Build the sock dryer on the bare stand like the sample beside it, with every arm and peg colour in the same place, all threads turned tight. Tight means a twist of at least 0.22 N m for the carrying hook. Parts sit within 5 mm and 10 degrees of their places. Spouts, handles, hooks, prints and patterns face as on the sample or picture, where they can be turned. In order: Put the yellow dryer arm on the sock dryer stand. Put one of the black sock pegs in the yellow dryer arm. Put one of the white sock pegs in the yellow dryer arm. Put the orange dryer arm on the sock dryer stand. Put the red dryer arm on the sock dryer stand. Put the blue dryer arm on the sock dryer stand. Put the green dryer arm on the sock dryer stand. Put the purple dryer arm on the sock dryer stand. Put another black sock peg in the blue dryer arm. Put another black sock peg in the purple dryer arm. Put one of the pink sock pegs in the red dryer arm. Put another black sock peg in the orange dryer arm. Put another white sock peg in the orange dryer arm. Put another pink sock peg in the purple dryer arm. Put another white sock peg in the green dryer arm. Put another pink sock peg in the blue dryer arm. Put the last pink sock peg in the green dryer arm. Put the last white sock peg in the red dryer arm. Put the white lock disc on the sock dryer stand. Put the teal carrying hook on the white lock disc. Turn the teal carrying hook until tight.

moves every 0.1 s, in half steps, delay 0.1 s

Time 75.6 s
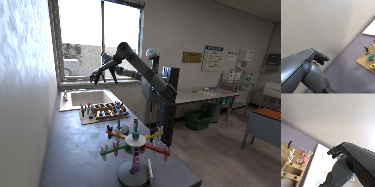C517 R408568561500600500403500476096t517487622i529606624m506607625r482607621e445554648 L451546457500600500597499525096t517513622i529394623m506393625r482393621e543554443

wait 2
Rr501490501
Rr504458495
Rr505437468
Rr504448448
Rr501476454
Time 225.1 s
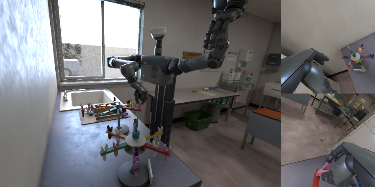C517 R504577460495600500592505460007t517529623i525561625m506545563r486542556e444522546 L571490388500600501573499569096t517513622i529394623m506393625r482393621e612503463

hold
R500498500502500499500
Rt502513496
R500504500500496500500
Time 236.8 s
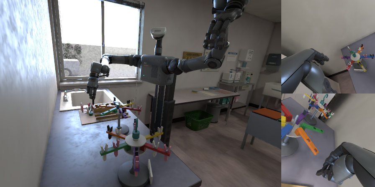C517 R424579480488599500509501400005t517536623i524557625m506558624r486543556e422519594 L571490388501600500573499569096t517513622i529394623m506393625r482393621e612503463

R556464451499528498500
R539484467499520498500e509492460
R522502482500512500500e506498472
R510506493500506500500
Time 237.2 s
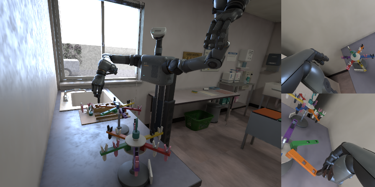C517 R435573470489599502490501401005t517536623i524557625m506558624r486543556e423518582 L572490388500600501573499569096t517513622i529394623m506393625r482393621e612503463

hold
hold
R500500500
R500500500499500498500
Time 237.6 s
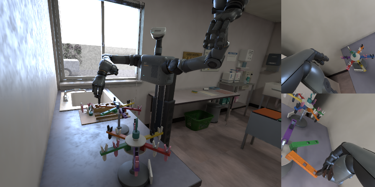C517 R435574470489599502488501401005t517536623i524557625m506558624r486543556e424519581 L571490388500600500573499569096t517513622i529394623m506393625r482393621e612503463

R499500498499502494500
R498500496500502491500
R498504496501500493500
R499508498500500496500
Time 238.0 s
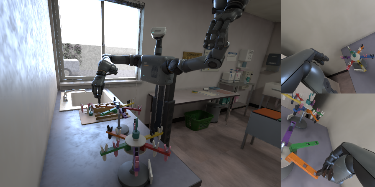C517 R435574469494600502487501401005t517536623i524557625m506558624r486543556e424519581 L571490388500600500573499569096t517513622i529394623m506393625r482393621e612503463

R500508500
R500508500
R501510502
R501510502
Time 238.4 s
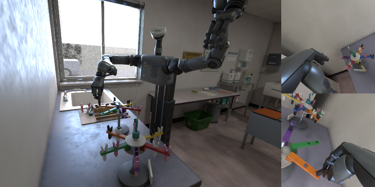C517 R435576469495600502487501401005t517536623i524557625m506558624r486543556e424520580 L571490388500600500573499569096t517513622i529394623m506393625r482393621e612503463

hold
hold
hold
R502506499
R502516499
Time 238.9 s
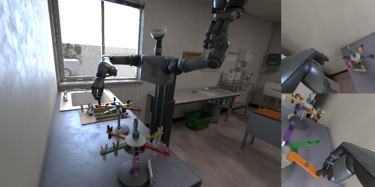C517 R435577469495600502487501401005t517536623i524557625m506558624r486543556e424521581 L571490388500600500573499569096t517513622i529394623m506393625r482393621e612503463

R502524499
R501528502
R501526502
R501522502
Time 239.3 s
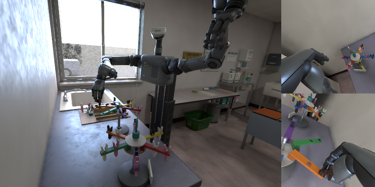C517 R436582469495600502487501401005t517536623i524557625m506558624r486543556e424523580 L571490388500600500573499569096t517513622i529394623m506393625r482393621e612503463

R502516499
R502510499
hold
hold
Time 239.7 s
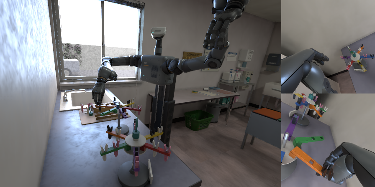C517 R436585469495600502487501401005t517536623i524557625m506558624r486543556e424526580 L571490388500600500573499569096t517513622i529394623m506393625r482393621e612503463

Rt502510497i499492497m500496499
hold
hold
hold
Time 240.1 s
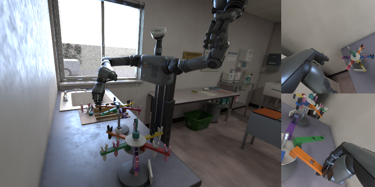C517 R436586469495600502487501401005t517536623i524556625m506557624r486543556e424526580 L571490388500600500573499569096t517513622i529394623m506393625r482393621e612503463

R500500500t501505498i500496498m500498499
R500502500t500501500i500501500m500501500
R500500500t500499500
R500494500t500499500i500502500m500502500
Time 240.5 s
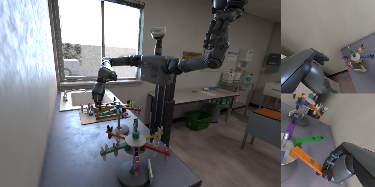C517 R436586469495600502487501401007t517534624i524557625m506558624r486543556e424526580 L571490388500600500573499569096t517513622i529394623m506393625r482393621e612503463

R500472500t500498500i500502500m500502500
R497454504t500497500i500503500m500503500
R482456523500498500500t500494500i501508500m500506500r500498504e492468529
R466474547501496497500r500497506
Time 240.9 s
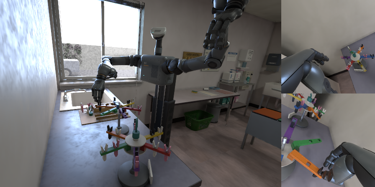C517 R436579469495600502488501401012t516532624i525560625m506561624r486543556e424523580 L571490388500600501573499569096t517513622i529394623m506393625r482393621e612503463

R448506569501496497500m500504500r500497507
R435536585499494498500r500499506
R428552593501492497500r500500504
R427552591501494497500r500500503e502496580
